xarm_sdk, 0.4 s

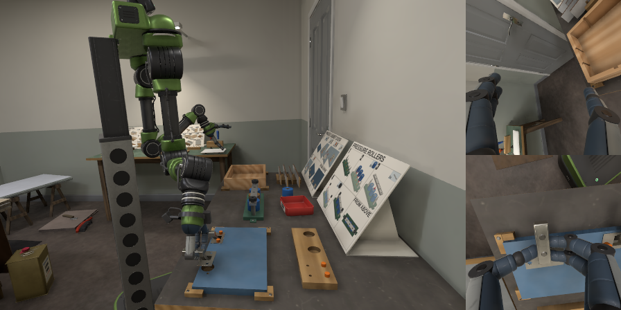R 20 -625 49, 4 4 -100, 57 82 5, 11, tips 0 -14 127, 12 14 130, -12 14 130. L 512 205 245, 86 1 -51, -49 -28 -83, 126, tips 0 75 145, 12 -74 147, -12 -74 147. Base. Camera -157 -1220 443, 44 88 -20, 89 -46 -5
right.set_servo_cartesian([20.4, -624.9, 48.6, 177.0, 0.4, 145.1])
right.set_gripper_position(72)
right.move_thumb(0.0, -13.9, 127.4)
right.move_index(11.5, 13.8, 130.0)
right.move_middle(-11.5, 13.8, 129.9)
left.set_servo_cartesian([511.8, 204.8, 245.3, -121.5, -13.4, -81.3])
left.set_gripper_position(850)
left.move_thumb(0.0, 75.2, 145.4)
left.move_index(11.5, -74.1, 146.5)
left.move_middle(-11.5, -74.1, 146.5)
base.move(0.0, 0.0, 0.0)

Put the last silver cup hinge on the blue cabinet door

right.set_servo_cartesian([19.1, -623.5, 34.8, 175.7, 0.7, 145.6])
right.set_gripper_position(0)
right.move_thumb(0.0, 0.1, 120.4)
right.move_index(11.5, -0.2, 121.1)
right.move_middle(-11.5, -0.2, 120.9)
base.move(0.0, 0.1, 0.0)
